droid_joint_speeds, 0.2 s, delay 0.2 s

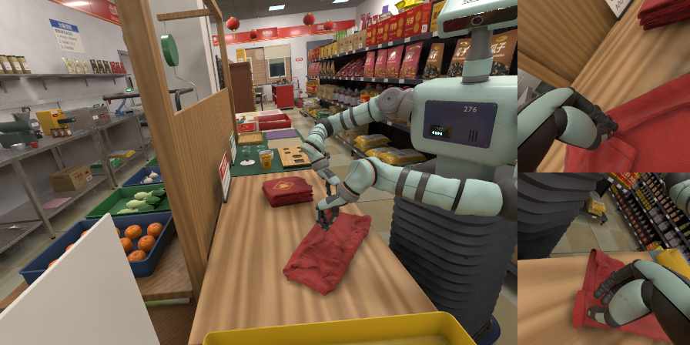R joints 36 65 -37 112 119 -81 -30, 392 -214 877, 0 -4 -100, -6 100 -4, 12, tips 13 27 104, 18 51 105, 3 52 105. L joints 69 19 -59 81 64 -75 54, 538 -78 888, 0 0 -100, -78 62 0, 0, tips 11 -39 102, 20 -41 105, 2 -41 105. Torso joints 255. Base. Camera 969 405 1333, -39 -84 -37, -89 45 -10

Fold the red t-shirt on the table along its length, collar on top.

[0.11, -0.09, -0.04, -0.16, 0.03, -0.06, -0.02, 0.84, 0.000, 0.000, 0.000, 0.000, 0.000, 0.000, 0.000, 0.000, 0.000, 0.00, -0.01, 0.00, -0.01, 0.00, 0.00, 0.00, 1.00, 0.000, 0.000, 0.000, 0.000, 0.000, 0.000, 0.000, 0.000, 0.000, 0.000, -0.047, -0.013, 0.00]
